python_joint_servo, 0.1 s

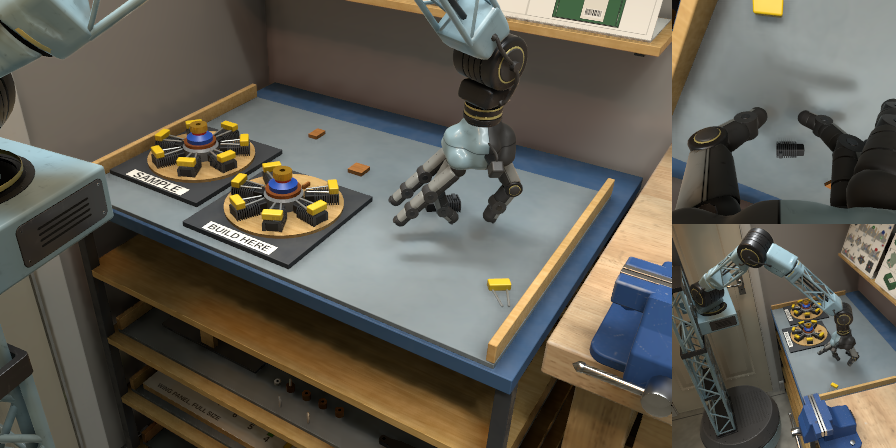R joints 58 52 23 92 -24 40 -145, 611 -482 78, 4 2 -100, -51 86 0, 42, tips 0 -35 175, 30 123 158, 0 30 177, -30 123 158. Torso joints 659. Camera -413 -760 718, 75 39 -54, 46 -89 0
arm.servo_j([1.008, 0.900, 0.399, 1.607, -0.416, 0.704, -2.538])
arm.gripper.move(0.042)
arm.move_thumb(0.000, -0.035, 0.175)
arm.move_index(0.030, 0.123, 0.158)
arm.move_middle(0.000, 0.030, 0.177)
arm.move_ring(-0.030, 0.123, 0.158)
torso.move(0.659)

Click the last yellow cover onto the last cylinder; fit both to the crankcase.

arm.servo_j([0.978, 0.891, 0.314, 1.592, -0.469, 0.761, -2.500])
arm.gripper.move(0.041)
arm.move_thumb(0.000, -0.034, 0.175)
arm.move_index(0.030, 0.124, 0.157)
arm.move_middle(0.000, 0.030, 0.178)
arm.move_ring(-0.030, 0.124, 0.156)
